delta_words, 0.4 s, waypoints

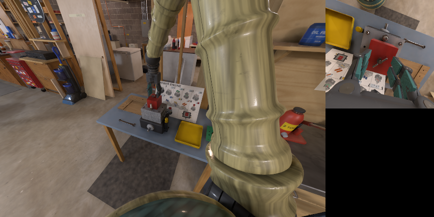R -59 382 659, -1 100 0, -94 -1 35, 54. Base. Head -32 38. Camera 681, 0 62 79, 100 0 0

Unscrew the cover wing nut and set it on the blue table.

R left 1 near 1 cw 36 close 54 B500500500 E501500
